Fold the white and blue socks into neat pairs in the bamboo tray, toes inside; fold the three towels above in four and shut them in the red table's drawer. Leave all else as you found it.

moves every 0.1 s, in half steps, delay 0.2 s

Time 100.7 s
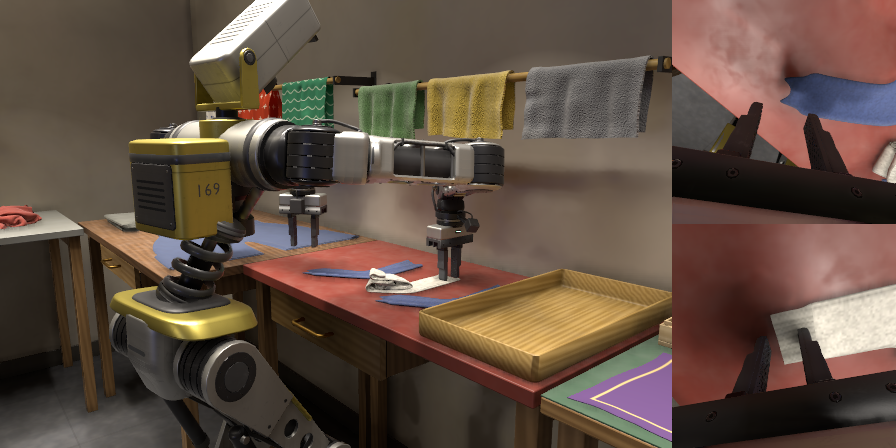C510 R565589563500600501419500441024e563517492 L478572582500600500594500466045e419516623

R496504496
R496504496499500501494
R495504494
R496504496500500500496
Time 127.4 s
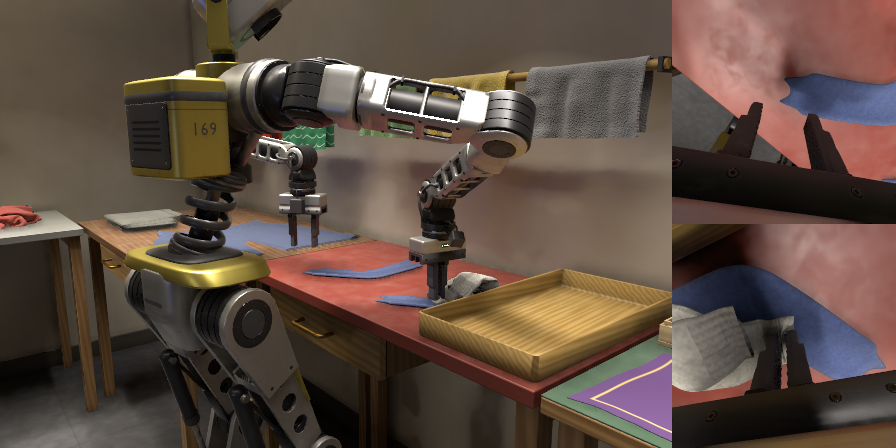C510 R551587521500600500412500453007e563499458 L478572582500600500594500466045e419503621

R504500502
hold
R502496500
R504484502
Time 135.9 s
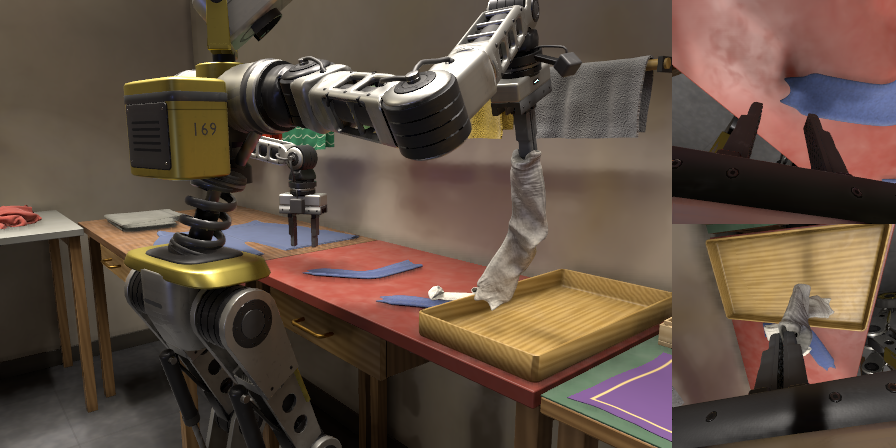C510 R578510471524594524435534432002e526495409 L478572582500600500594500466045e419503621

hold
hold
hold
hold
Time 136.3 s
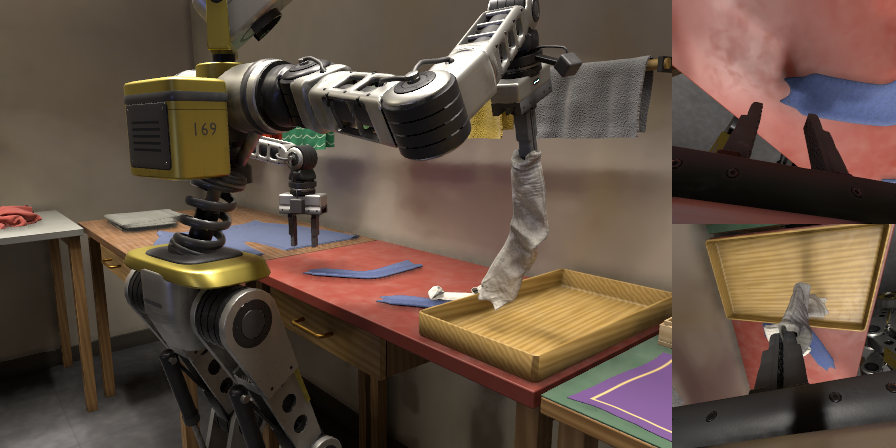C510 R578511471523594524435534432002e526495409 L478572582500600500594500466045e419503621

hold
hold
hold
hold
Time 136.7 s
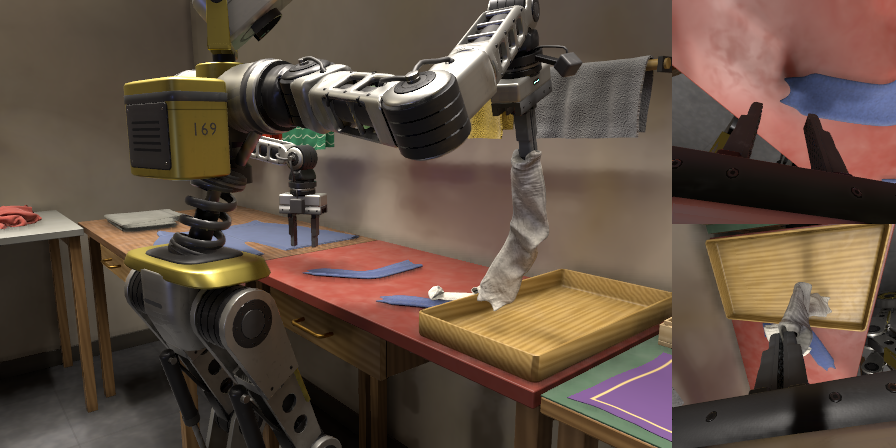C510 R578510471523594524435534432002e526495409 L478572582500600500594500466045e419503621

hold
hold
hold
hold
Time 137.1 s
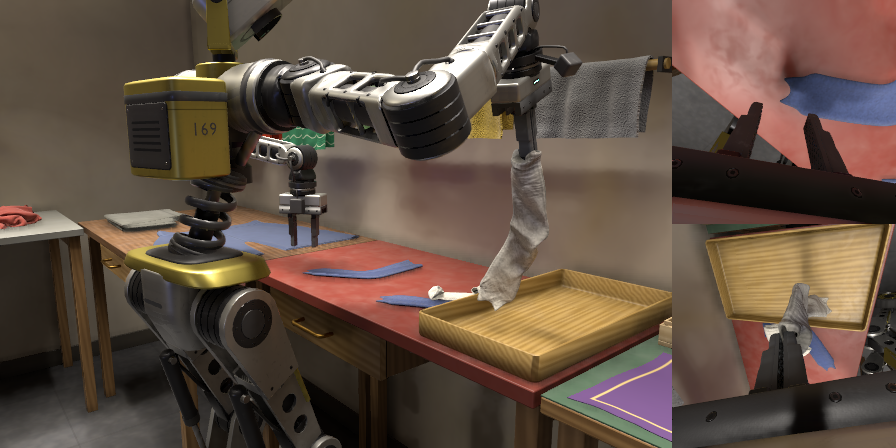C510 R578510471523594524435534432002e526495409 L478572582500600500594500466045e419503621

hold
hold
hold
hold
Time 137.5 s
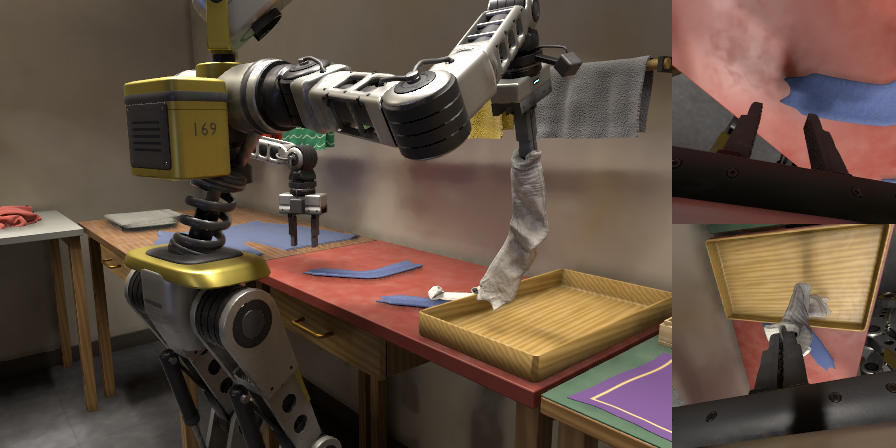C510 R578510471523594524435534432002e526495409 L478572582500600500594500466045e419503621

R502502500502512498500
R504504502502524498500
R506504503500530498500e506504503
R508504503500530498500
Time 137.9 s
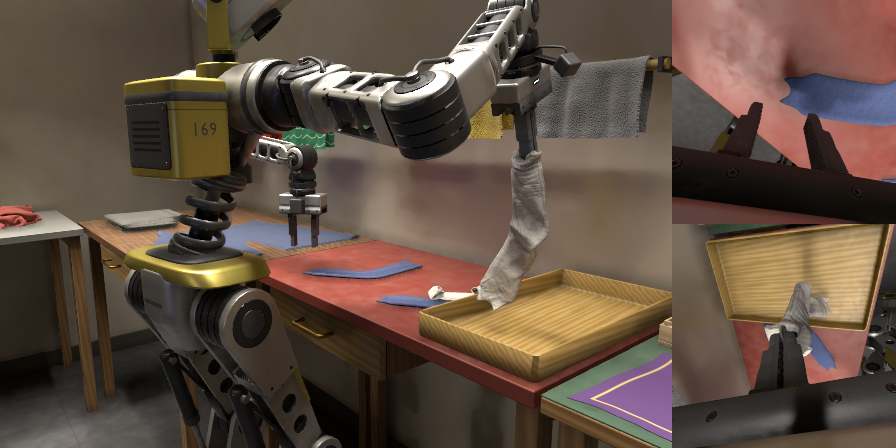C510 R578511471525594524433534435002e526495408 L478572582500600500594500466045e419503621

R506504501502530498500
R504504500502530498500
R504504500500530498500
R506504501500530498500
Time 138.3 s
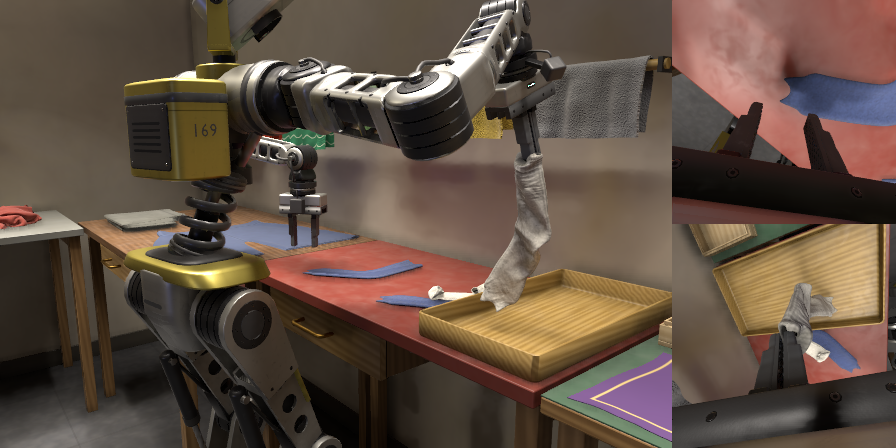C510 R579512471531593518419536453002e527495409 L478572582500600500594500466045e419503621

R506504501500530498500
R506504501500528498500
R514512505500518498500
R521520508
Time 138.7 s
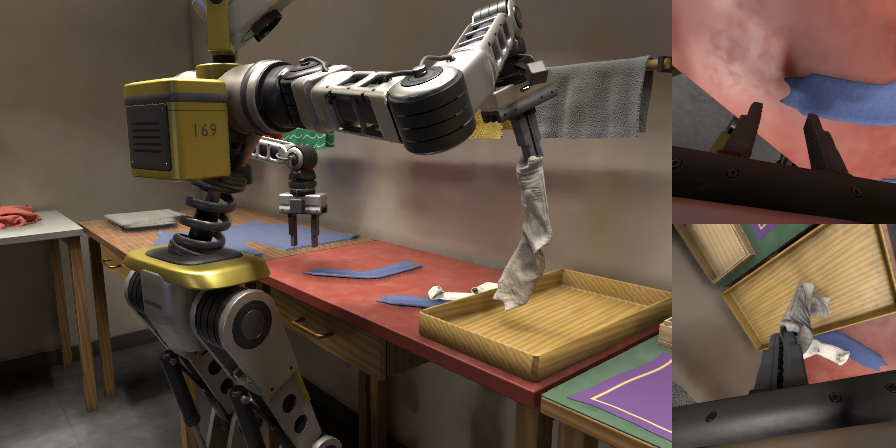C510 R581513471536593510411537472002e529493410 L478572582500600500594500466045e419503621

R525524509
R527524509
R527524509
R527524509
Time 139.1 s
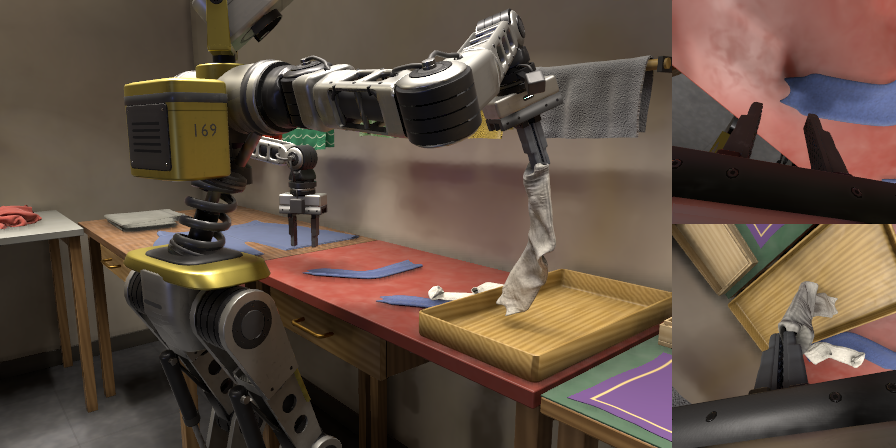C510 R585517473536593508410537477002e531491411 L478572582500600500594500466045e419503621

R525526511502498500500
R525528511502496500500
R525528509500496500500
R525528509500496500500
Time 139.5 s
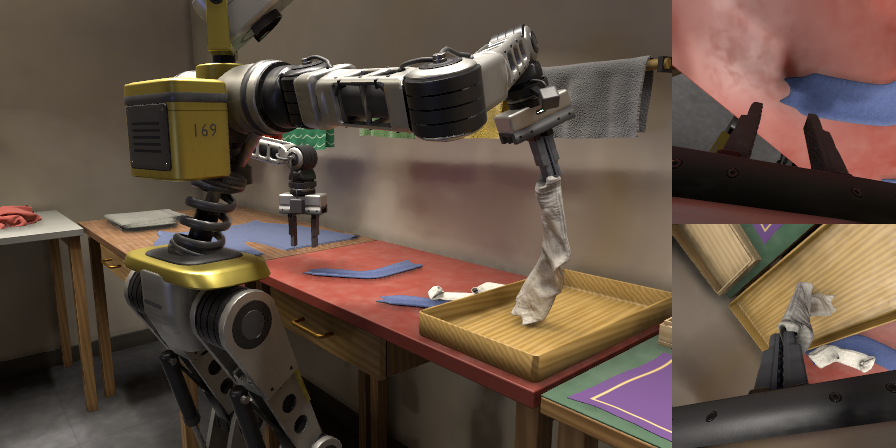C510 R591522475536593509410537477002e533490412 L478572582500600500594500466045e419503621

R525528509500496500500
R525528509500496500500
R525528509500496498500
R525530509500496498500
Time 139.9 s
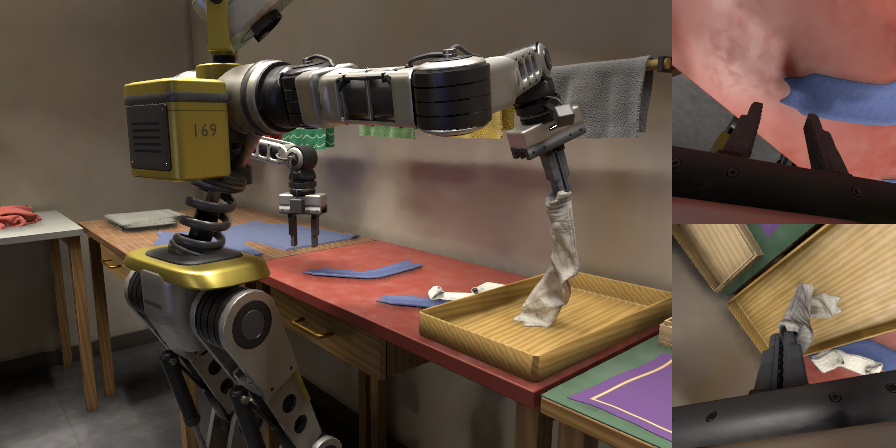C510 R596528477536593510411537474002e536489414 L478572582500600500594500466045e419503621

R525528509500496500500
R525528509500496500500
R525528509500496500500
R527530511
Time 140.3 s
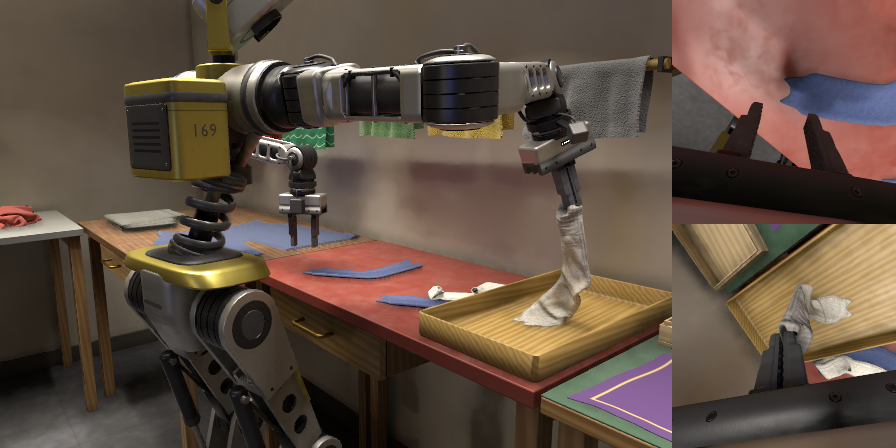C510 R602535479535593511412537471002e539488416 L478572582500600500594500466045e419503621

R527528511500496500500
R525528509
R525528509502496500500
R523528508500496500500
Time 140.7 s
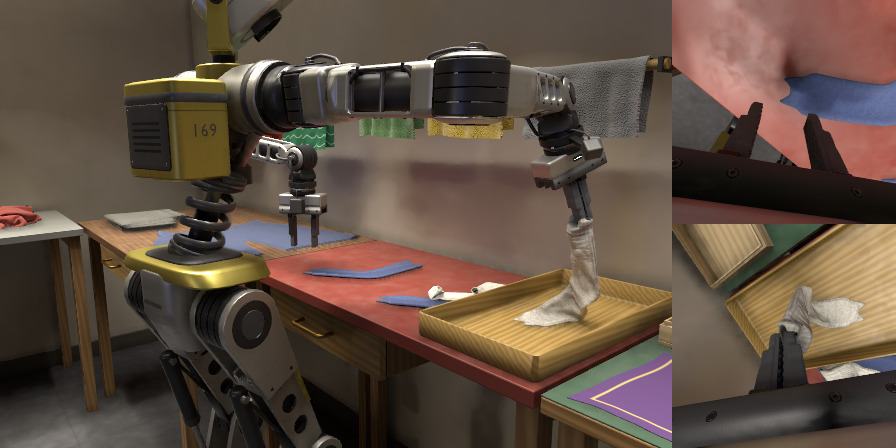C510 R607541481535593512413537468002e542487419 L478572582500600500594500466045e419503621

R514518503
R504504500500498498500
R500498500
hold
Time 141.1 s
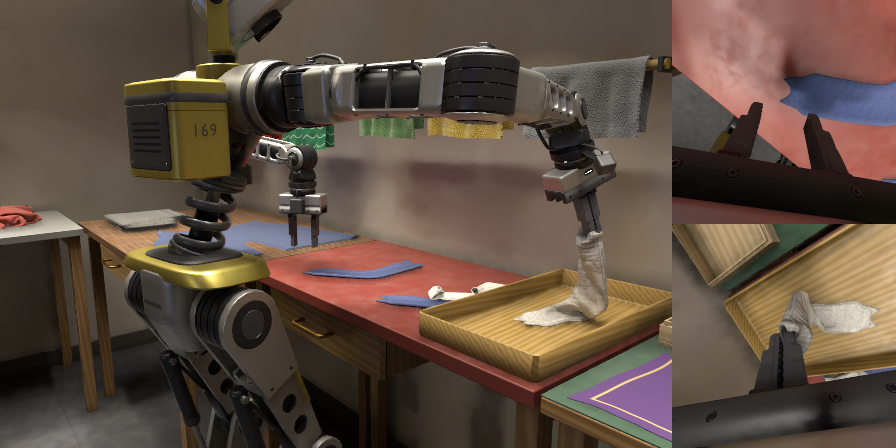C510 R611546482535593513413537467002e545487421 L478572582500600500594500466045e419503621

hold
hold
hold
hold
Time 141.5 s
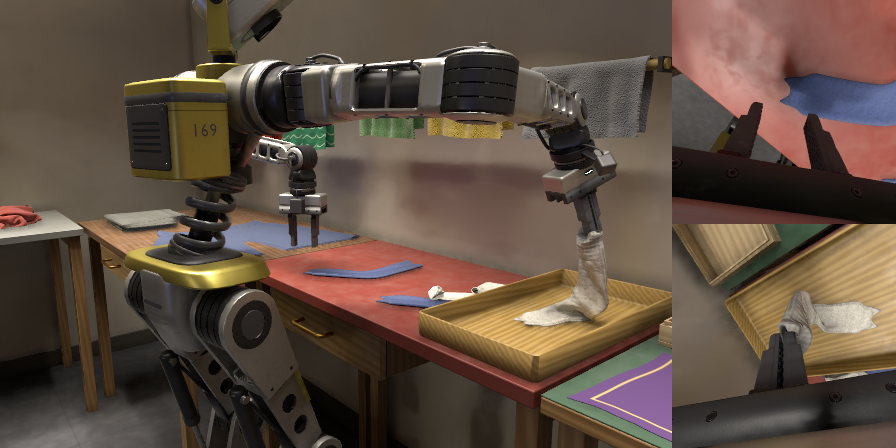C510 R611545482535593513414538466002e544487421 L478572582500600500594500466045e419503621

hold
R483478492500504500500
R465456485500508500500
R458446482500510500500e470514475
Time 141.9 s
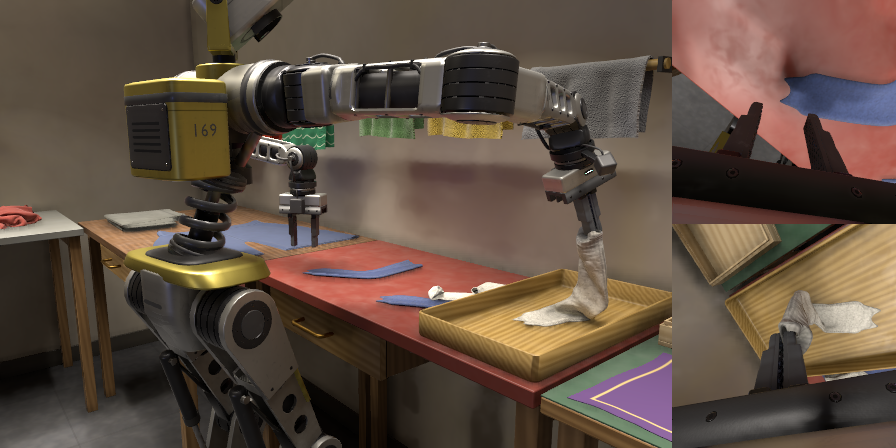C510 R610544482535593513413538467002e543487420 L479572582500600500594500466045e419503621

R459448484500508502500
R460450482500508502500
R460448482500508500500
R458448482500508500500
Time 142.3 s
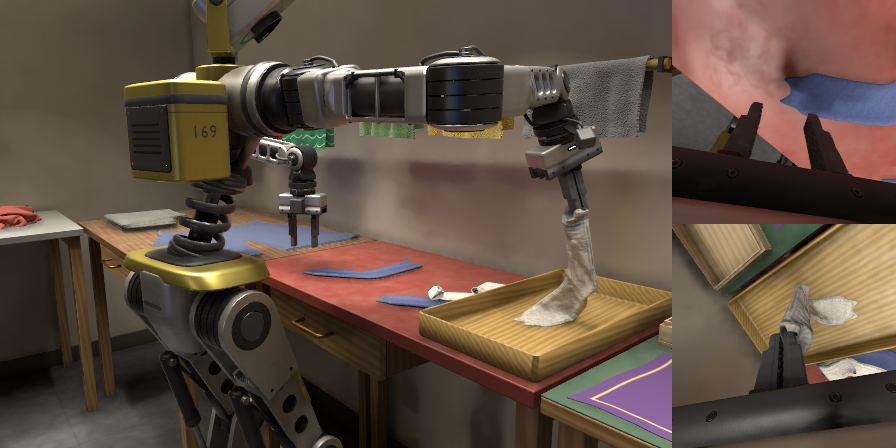C510 R602534478536593511412537472002e539489416 L478572582500600500594500466045e419504621

R459450484500508502500
R466462483500508502500e483512490
R472472483500506500500e485514492
R474478483500504500500
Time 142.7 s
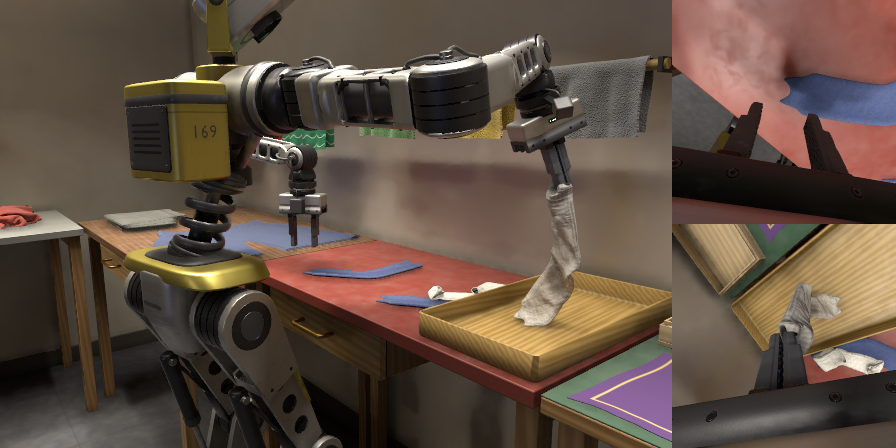C510 R593522474536593509410537478002e533491412 L478572582500600500594500466045e419503621

R474482481498504502500
R474478483500506500500
R474478483500506500500
R474478483500504500500
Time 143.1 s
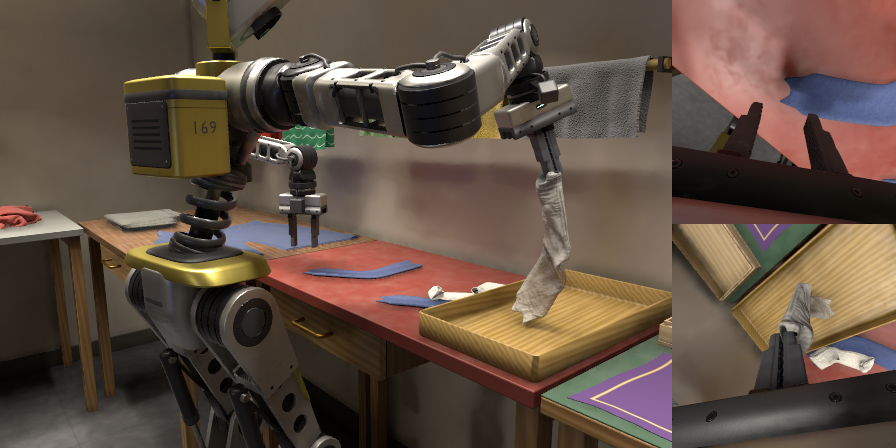C510 R587518470537593507409537481002e530493410 L478572582500600500594500466045e419503620

R474482483500504500500
R476492484
R479500486
R481504486500502502500
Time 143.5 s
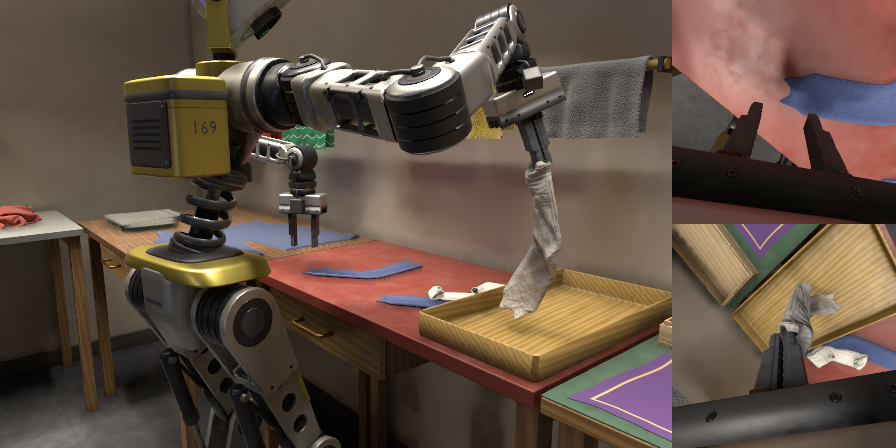C510 R581514467537593507409538484002e526494408 L478572582500600500594500466045e419503620

R481506486
R481506486500502500500
R483508488500502500500e475496487
R491512491
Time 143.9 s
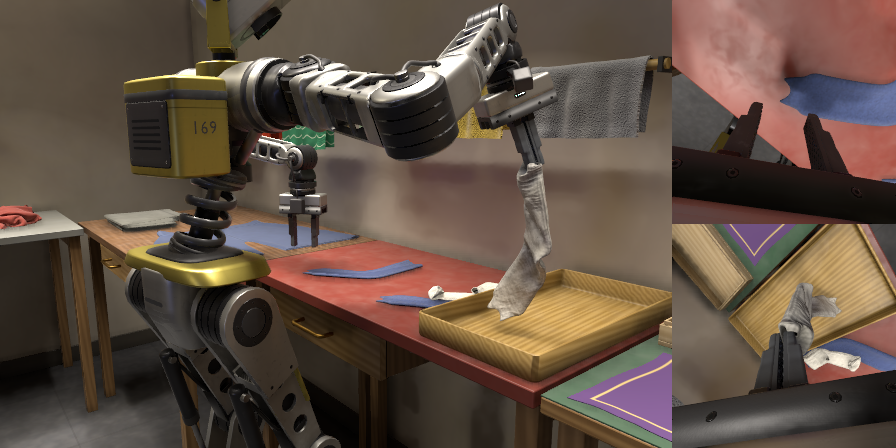C510 R577515464537593506409537485002e521496406 L478572582500600500594500466045e419503620

R498518496
R502522498
R504524496
R512524501
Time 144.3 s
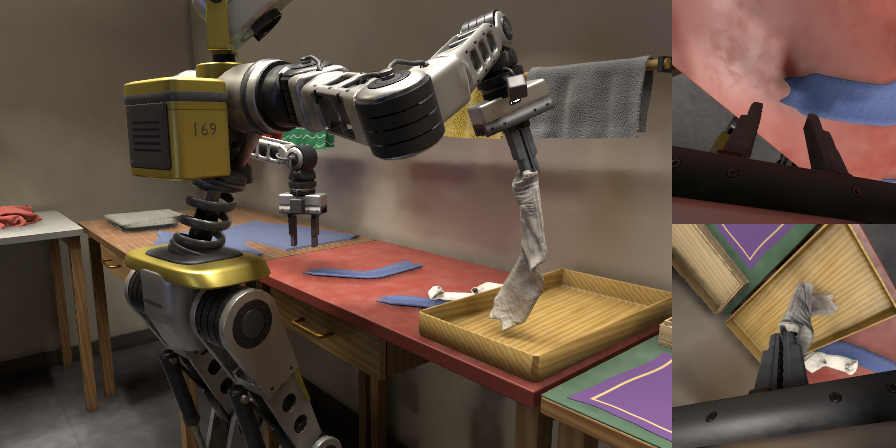C510 R576518463537593506408537485002e518495405 L478572582500600500594500466045e419503621

R524526504500498500500
R529530507500496500500
R529530507500496500500
R527528509500496498500
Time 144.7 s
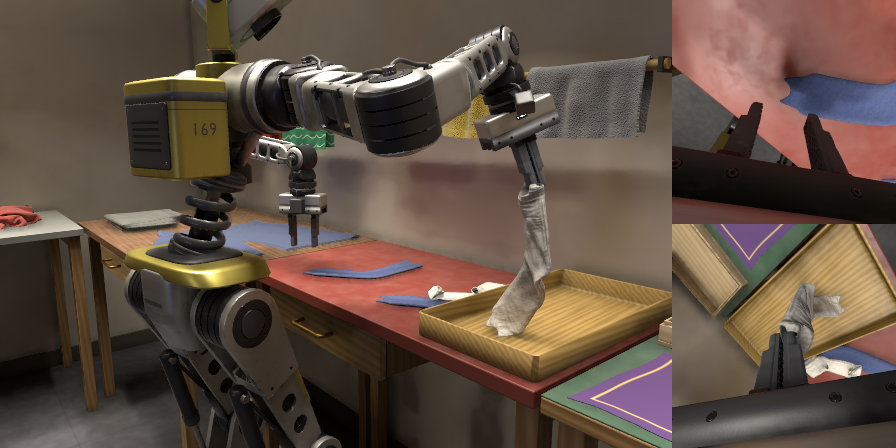C510 R581524463536593506408537484002e518494405 L478572582500600500594500466045e419503621

R527528509500496498500
R529530507500496500500e517500508
R529530507500496500500e519502510
R529528507500496500500
